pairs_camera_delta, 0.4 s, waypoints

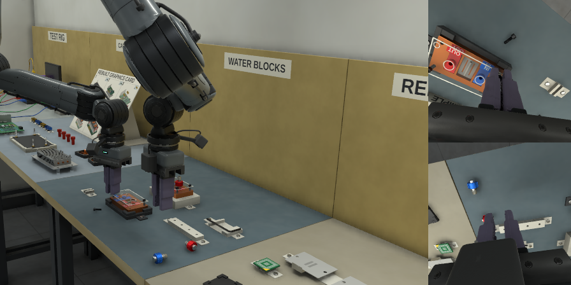R -113 131 1057, -4 97 24, -60 -22 77, 18. L -275 125 1309, -4 97 25, -84 -16 51, 7. Base. Camera 505, 3 -97 -25

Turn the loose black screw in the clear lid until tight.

R: position x=+0 y=+0 z=+0 | L: position x=+2 y=+0 z=+1 rotation rx=-1.5 ry=+48.6 rz=+12.2 grip=-7 | base forward=+0 left=+0 turn_left=+0.0
